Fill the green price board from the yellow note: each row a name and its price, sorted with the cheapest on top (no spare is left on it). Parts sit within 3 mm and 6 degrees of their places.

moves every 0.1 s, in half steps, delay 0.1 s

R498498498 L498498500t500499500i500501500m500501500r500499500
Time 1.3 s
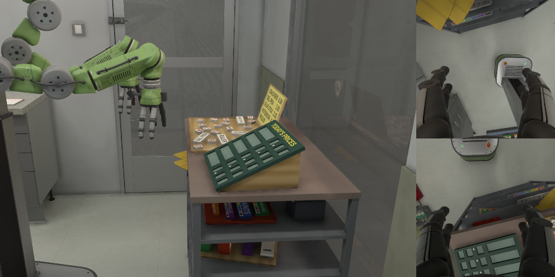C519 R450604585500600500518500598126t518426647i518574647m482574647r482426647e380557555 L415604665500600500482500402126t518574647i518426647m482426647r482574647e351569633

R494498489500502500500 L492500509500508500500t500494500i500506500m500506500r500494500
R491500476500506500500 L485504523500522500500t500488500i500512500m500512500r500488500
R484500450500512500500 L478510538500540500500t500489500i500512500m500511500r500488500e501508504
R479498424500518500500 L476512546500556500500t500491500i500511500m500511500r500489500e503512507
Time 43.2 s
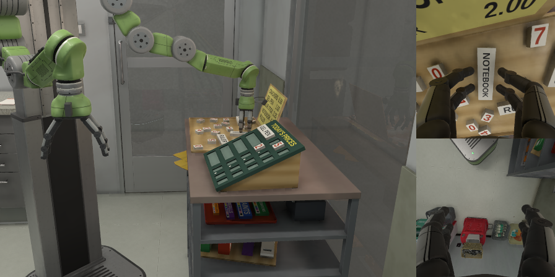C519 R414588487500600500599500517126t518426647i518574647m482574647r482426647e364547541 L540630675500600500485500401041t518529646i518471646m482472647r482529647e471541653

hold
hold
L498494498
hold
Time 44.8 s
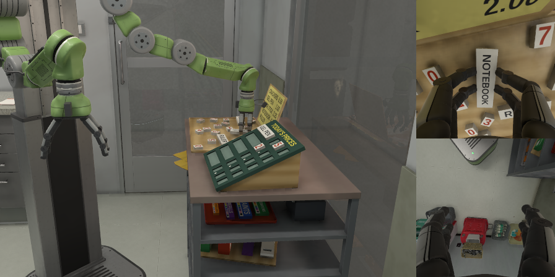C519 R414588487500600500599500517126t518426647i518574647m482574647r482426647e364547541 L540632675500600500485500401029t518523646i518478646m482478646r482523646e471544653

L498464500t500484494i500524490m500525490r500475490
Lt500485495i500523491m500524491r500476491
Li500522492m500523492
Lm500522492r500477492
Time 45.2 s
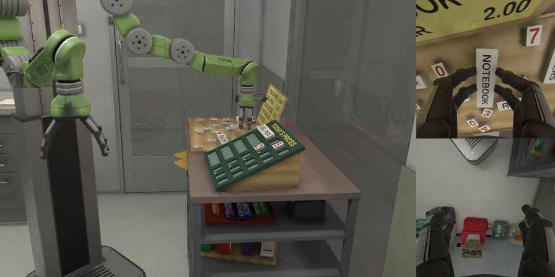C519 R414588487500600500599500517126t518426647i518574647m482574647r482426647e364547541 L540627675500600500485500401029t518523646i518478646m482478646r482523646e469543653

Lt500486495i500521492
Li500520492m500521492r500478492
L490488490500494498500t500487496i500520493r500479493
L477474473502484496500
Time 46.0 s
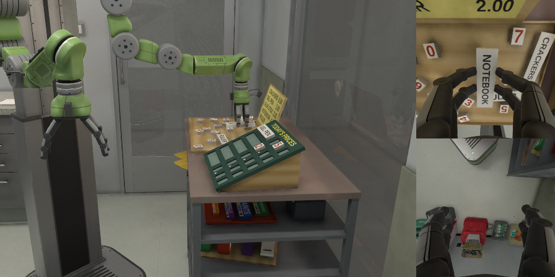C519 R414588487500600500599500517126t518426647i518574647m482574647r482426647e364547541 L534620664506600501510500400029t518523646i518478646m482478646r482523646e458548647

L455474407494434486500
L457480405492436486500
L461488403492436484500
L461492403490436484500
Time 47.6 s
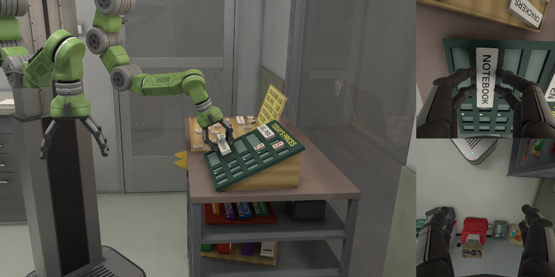C519 R414588486500600500599500517126t518426647i518574647m482574647r482426647e364547541 L512621593542591505590458513029t518523646i518478646m482478646r482523646e419566631

hold
L498498502
hold
hold
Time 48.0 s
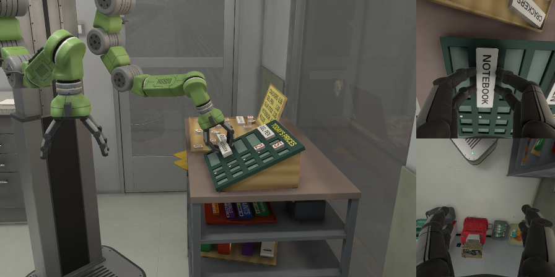C519 R414588487500600500599500517126t518426647i518574647m482574647r482426647e364547541 L512622594542591505590458514029t518523646i518478646m482478646r482523646e420567630

hold
L500500502
hold
hold
hold
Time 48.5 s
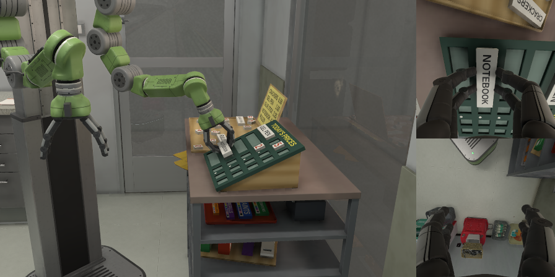C519 R414588487500600500599500517126t518426647i518574647m482574647r482426647e364547541 L513622594542591505590458514029t518523646i518478646m482478646r482523646e420567630

L500500498500500498500
L502504498
L502506498
L502504500
L502504502
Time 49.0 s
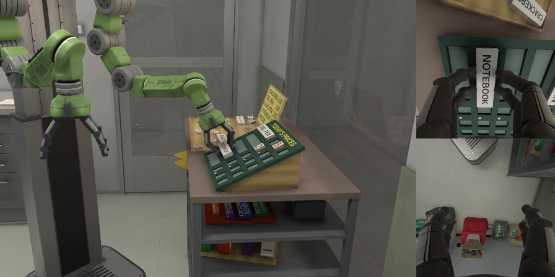C519 R414588487500600500599500517126t518426647i518574647m482574647r482426647e364547541 L513623593542590505589457514029t518523646i518478646m482478646r482523646e420567630

L502504502
L500502502
hold
hold
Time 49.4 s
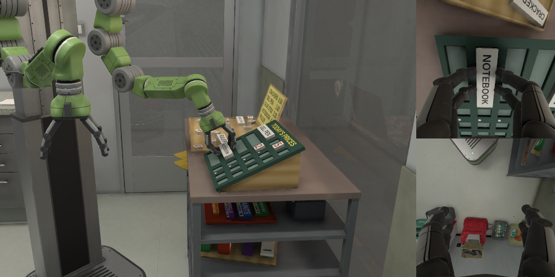C519 R414588487500600500599500517126t518426647i518574647m482574647r482426647e364547541 L514624593542590505589457514029t518523646i518478646m482478646r482523646e421567630

Lt500493498i500510497m500511497r500489497
Lt500499500i500501500m500501500r500499500
Lt500501500i500499500m500499500r500501500
Lt500502500i500499500m500499500r500501500
Lt500502500i500498500m500498500r500502500
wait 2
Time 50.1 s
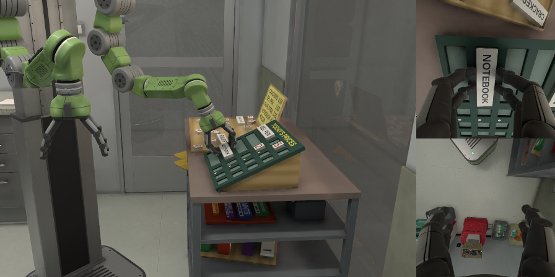C519 R414588487500600500599500517126t518426647i518574647m482574647r482426647e364547541 L514624593542590505589457514035t518526646i518475646m482475646r482525646e421567630

hold
Lt500501500i500497500m500497500r500502500
L496498500
L492490500
L488478500t500501500i500498500r500502500
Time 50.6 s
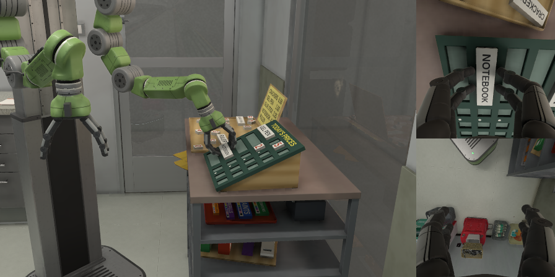C519 R414588487500600500599500517126t518426647i518574647m482574647r482426647e364547541 L513624593542590505589457514039t518527646i518473646m482472646r482528647e421567630

L486468514t500499500i500501500m500501500r500498500
L487464540500498504500t500491498i500513497m500513497r500486497
L492468570498498508500t500499500i500501500m500502500r500498500
L501480594498498512500t500495499i500507499m500507499r500493498
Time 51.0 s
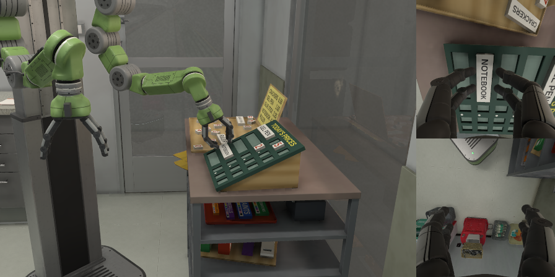C519 R414588486500600500599500517126t518426647i518574647m482574647r482426647e364547541 L511618598541591505590459514029t518523645i518478645m482478645r482521645e418566631

L505492610498498514500t500502501i500496501m500497501r500504501
L508498614498498516500i500498501
L508504614498498516500
L510504614498498514500m500498501r500502501
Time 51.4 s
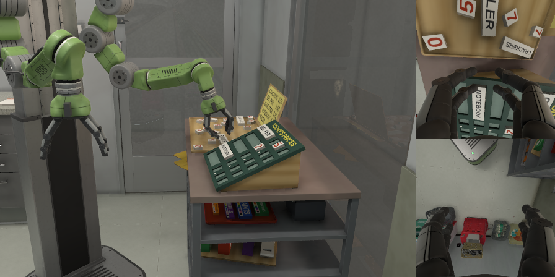C519 R414588487500600500599500517126t518426647i518574647m482574647r482426647e364547541 L512617620531595503594468516032t518524646i518476646m482477646r482523646e417565634

L510506614498496514500
L512506614498496516500
L513508612500498516500
L517508612500498514500
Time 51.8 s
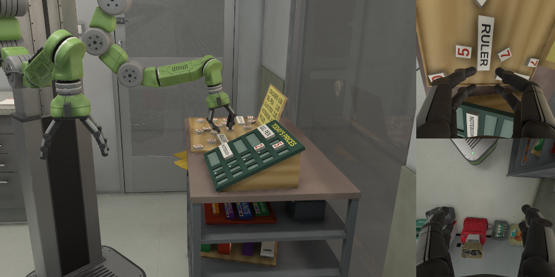C519 R414588487500600500599500517126t518426647i518574647m482574647r482426647e364547541 L514618643521598502596479518033t518524646i518476646m482475647r482525647e423563636

L517510612498498514500
L519510611499496516500
L521512609500496516500
L525514607500498514500
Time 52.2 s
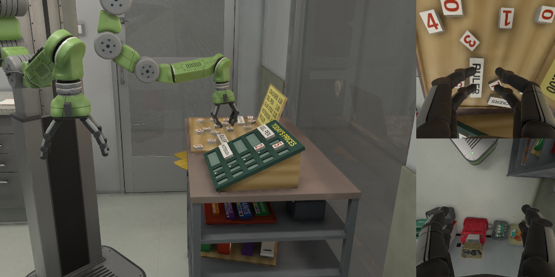C519 R414588487500600500599500517126t518426647i518574647m482574647r482426647e364547541 L518621666510600500597490520033t518524646i518476646m482475647r482525647e436560642

L527518599500498512500
L527520585500498510500
L520526559500498508500
L513532532
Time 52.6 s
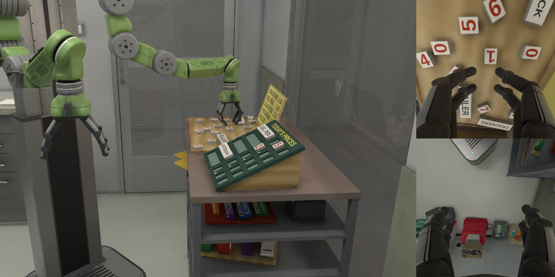C519 R414588487500600500599500517126t518426647i518574647m482574647r482426647e364547541 L524625685501600499598499521033t518524646i518476646m482475647r482525647e451555653

L504526512
L498512502
hold
hold
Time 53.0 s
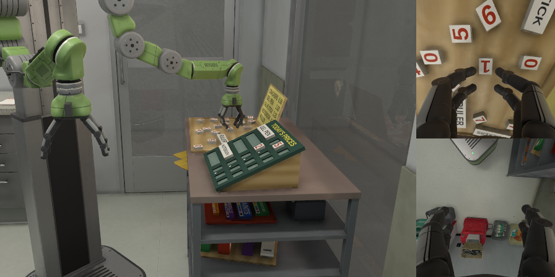C519 R414588487500600500599500517126t518426647i518574647m482574647r482426647e364547541 L525630688500600499598500522033t518524646i518476646m482475647r482525647e456554656

hold
L500518500
L500534498t500498501i500502501m500503500r500497500
L498528498t500496501i500504501m500505500r500495500
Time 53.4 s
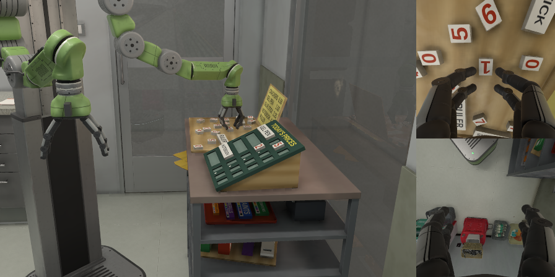C519 R414588487500600500599500517126t518426647i518574647m482574647r482426647e364547541 L525632688500600500598500522033t518524646i518475646m482475647r482525647e456554656

L498510500t500495500i500505500m500505500r500495500
Lt500495498i500507498m500507498r500493498
L496496500t500487496i500518494m500517494r500482494
L496486498t500499500i500502500m500500501r500500501
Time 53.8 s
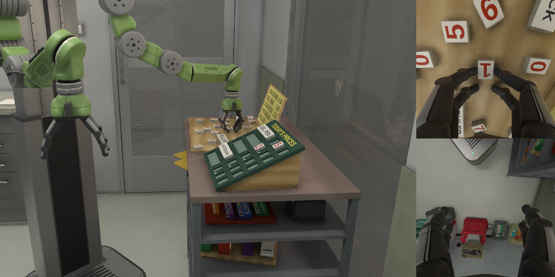C519 R414588487500600500599500517126t518426647i518574647m482574647r482426647e364547541 L525635688500600500598500522024t518520646i518480646m482482646r482518646e457555656

L496476500m500496502r500505502
L498462500m500492503
L498456500
L498466498
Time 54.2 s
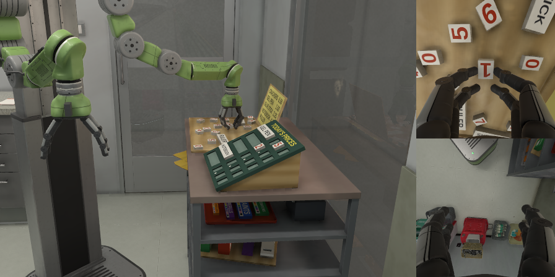C519 R414588487500600500599500517126t518426647i518574647m482574647r482426647e364547541 L525630688500600500598500522025t518520647i518479647m482482647r482518647e456554656

Li500503499
Lt500498499
hold
L498498496i500503499
L503490472500496498500
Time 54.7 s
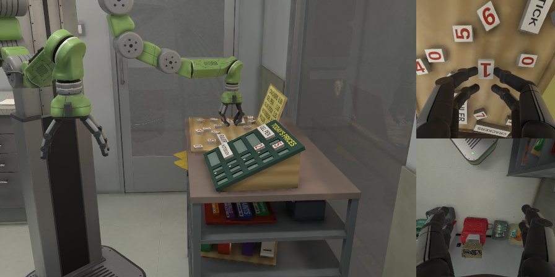C519 R414588487500600500599500517126t518426647i518574647m482574647r482426647e364547541 L525627688500600500598500522024t518520647i518480647m482481647r482519647e455553656

L508480444500488496500
L514472422500476494500t500497500i500504499
L513468410500468492500
L515464403500464490500e479506459
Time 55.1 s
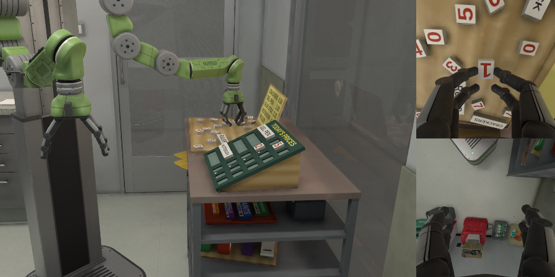C519 R414588487500600500599500517126t518426647i518574647m482574647r482426647e364547541 L527624678502600500595498530024t518520647i518480647m482481647r482519647e453555651

L515464403500462490500t500497499e481504461
L515464403498462490500e485504462
L515468403496462488500e487508464
L515466403496464488500i500505499
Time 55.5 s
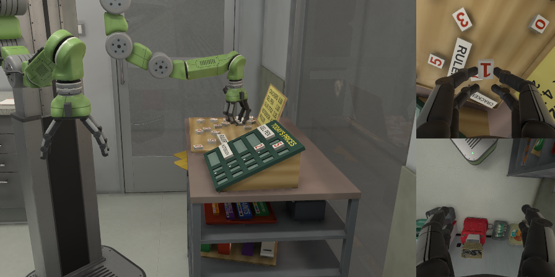C519 R414588487500600500599500517126t518426647i518574647m482574647r482426647e364546541 L531617658509600502584491554024t518520647i518480647m482481647r482519647e449556642

L515466403496464488500
L515466403494464490500
L517466403494462488500t500497498
L519466405494462488500i500505498
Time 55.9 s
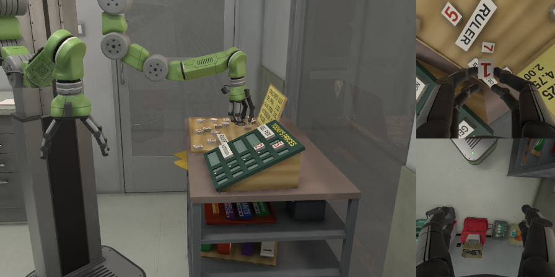C519 R414588487500600500599500517126t518426647i518574647m482574647r482426647e364546541 L534610638517599503566487574024t518520647i518480647m482481647r482519647e447557636

L517468405492464488500t500496498
L519470403492464488500t500496499
L521470403492464488500
L521472403490464488500
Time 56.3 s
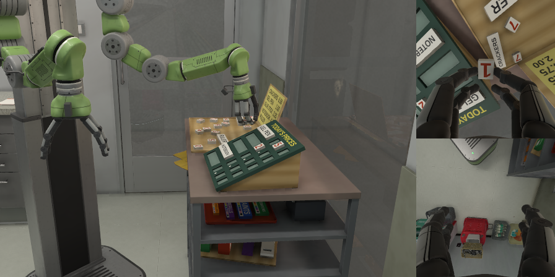C519 R414588487500600500599500517126t518426647i518574647m482574647r482426647e364546541 L539604618524597504544486589023t518520646i518480647m482481647r482519647e449557629

L523474403490464488500i500506499
L525478403490464488500
L527480403488464486500
L531486405488466486500i500506498
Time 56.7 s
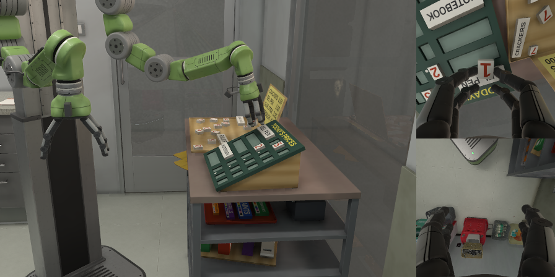C519 R414588487500600500599500517126t518426647i518574647m482574647r482426647e364546541 L545599598531595505518489598023t518520646i518480647m482481647r482519647e454555620

L533490407488466488500
L537500415488470488500
L538512427490474490500
L533524453492484492500t500495499i500506498
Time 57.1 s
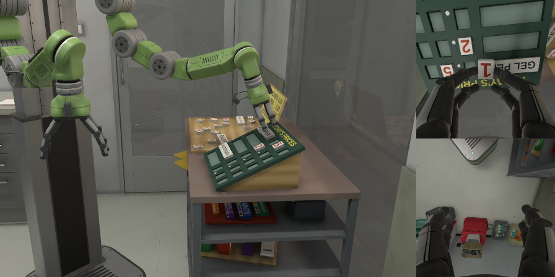C519 R414588487500600500599500517126t518426647i518574647m482574647r482426647e364546542 L552598579537593506494496600023t518520646i518480647m482481647r482519647e460551610

L525528479
L512522498
hold
hold
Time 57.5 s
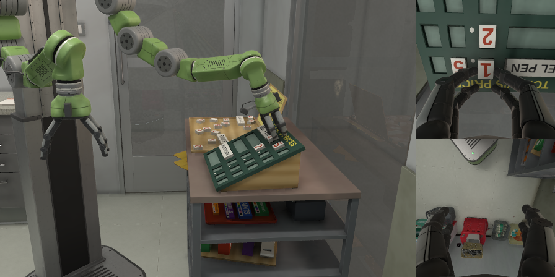C519 R414588486500600500599500517126t518426647i518574647m482574647r482426647e364546542 L558603572540592505487500599023t518519647i518480647m482481647r482519647e465548606

L496498502500500500500
Li500507498
hold
L498500502
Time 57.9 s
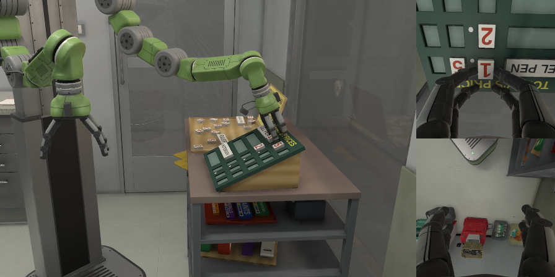C519 R414588487500600500599500517126t518426647i518574647m482574647r482426647e364546542 L558603573540592505487500599023t518519647i518480647m482481647r482519647e465548606

hold
hold
hold
L500502502
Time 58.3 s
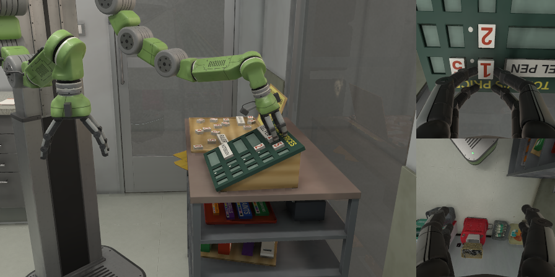C519 R414588487500600500599500517126t518426647i518574647m482574647r482426647e364546542 L558603573540592505487500599023t518519647i518480647m482481647r482519647e465548606

L504508502
L504508502500500498500
L502506502i500508498
hold
